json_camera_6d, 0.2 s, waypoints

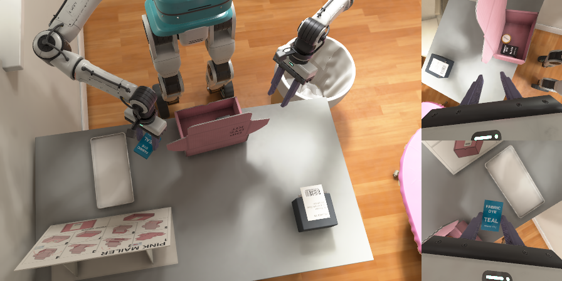R -217 3 1272, -10 46 88, -85 -50 16, 54. L 223 -143 1219, -22 61 76, -63 -68 37, 50. Base. Camera 2083, 2 -33 -94
{"right": {"position": [-0.217, 0.003, 1.272], "rotation": [-0.518, 0.731, -0.443, -0.849, -0.503, 0.163], "gripper": 0.054}, "left": {"position": [0.223, -0.143, 1.219], "rotation": [-0.743, 0.403, -0.534, -0.634, -0.681, 0.367], "gripper": 0.050}, "base": [0.000, 0.000, 0.000]}

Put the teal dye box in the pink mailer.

{"right": {"position": [-0.180, -0.037, 1.277], "rotation": [-0.321, 0.826, -0.464, -0.945, -0.313, 0.096], "gripper": 0.051}, "left": {"position": [0.222, -0.143, 1.219], "rotation": [-0.743, 0.403, -0.534, -0.634, -0.681, 0.368], "gripper": 0.050}, "base": [0.000, 0.000, 0.000]}
